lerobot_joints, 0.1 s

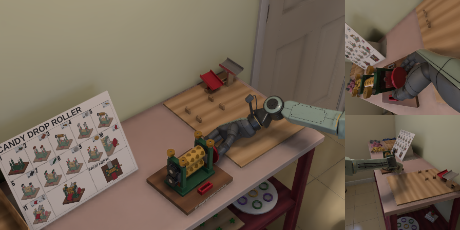R joints -8 4 76 57 -52 35, 565 272 75, -7 97 -23, 82 -8 -57, 80, tips 20 7 149, 31 105 150, 8 105 150, -14 49 85. Torso joints 829. Base. Camera -197 1321 1358, 51 -56 -66, -74 -67 0
{"j1.pos": -8.0, "j2.pos": 3.7, "j3.pos": 76.3, "j4.pos": 56.8, "j5.pos": -51.9, "j6.pos": 35.4, "grip.pos": 69, "thumb_x.pos": 19.7, "thumb_y.pos": 6.6, "thumb_z.pos": 148.5, "index_x.pos": 30.8, "index_y.pos": 105.1, "index_z.pos": 149.7, "middle_x.pos": 8.1, "middle_y.pos": 105.4, "middle_z.pos": 149.9, "ring_x.pos": -14.0, "ring_y.pos": 49.3, "ring_z.pos": 85.0, "t1.pos": 829.1, "forward.pos": 0.0, "left.pos": 0.0, "turn_left.pos": 0.0}

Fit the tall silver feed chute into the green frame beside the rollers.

{"j1.pos": -4.5, "j2.pos": 2.9, "j3.pos": 77.5, "j4.pos": 57.4, "j5.pos": -55.1, "j6.pos": 33.4, "grip.pos": 69, "thumb_x.pos": 19.7, "thumb_y.pos": 7.0, "thumb_z.pos": 148.5, "index_x.pos": 30.5, "index_y.pos": 105.4, "index_z.pos": 149.7, "middle_x.pos": 8.3, "middle_y.pos": 105.3, "middle_z.pos": 149.9, "ring_x.pos": -13.0, "ring_y.pos": 48.2, "ring_z.pos": 80.2, "t1.pos": 829.1, "forward.pos": 0.0, "left.pos": 0.0, "turn_left.pos": 0.0}
